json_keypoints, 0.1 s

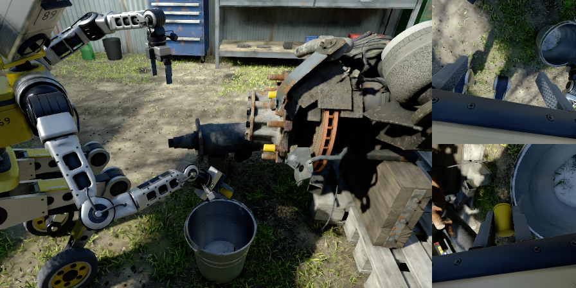R 481 -455 394, 67 -22 -71, -74 -5 -67, 26. L 461 -68 742, 0 0 -100, 0 -100 0, 110. Camera 5 -991 1096, 51 65 -56, 78 -62 0
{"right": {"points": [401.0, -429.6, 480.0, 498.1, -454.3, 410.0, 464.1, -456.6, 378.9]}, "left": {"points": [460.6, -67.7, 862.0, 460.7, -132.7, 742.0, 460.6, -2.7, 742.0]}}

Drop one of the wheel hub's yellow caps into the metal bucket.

{"right": {"points": [395.9, -436.6, 438.5, 473.7, -458.9, 349.4, 457.2, -459.5, 337.5]}, "left": {"points": [460.7, -67.7, 861.9, 460.8, -132.6, 741.9, 460.7, -2.6, 741.9]}}
